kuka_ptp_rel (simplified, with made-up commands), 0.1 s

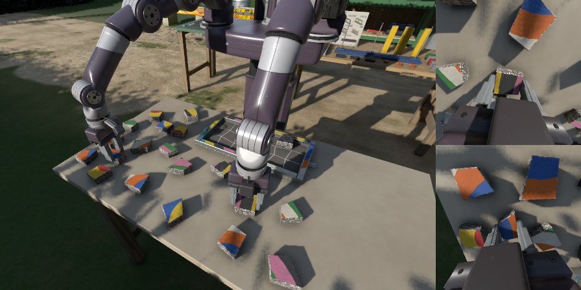R joints 11 88 3 43 0 46 72, 587 -290 833, -1 0 -100, -99 -13 1, 37. L joints -1 74 11 66 0 30 15, 541 182 834, 0 0 -100, 25 -97 0, 55. Torso joints 829. Base. Camera 874 291 1322, -66 -39 -64, -50 86 -1

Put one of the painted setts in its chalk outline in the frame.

R: PTP_REL {A1 0.01, A2 -2.45, A3 0.73, A4 2.09, A5 0.01, A6 -0.40, A7 -0.01}
R: GRIP(24.0)
L: PTP_REL {A1 0.00, A2 -2.27, A3 0.31, A4 1.74, A5 0.00, A6 0.18, A7 0.00}
L: GRIP(42.0)
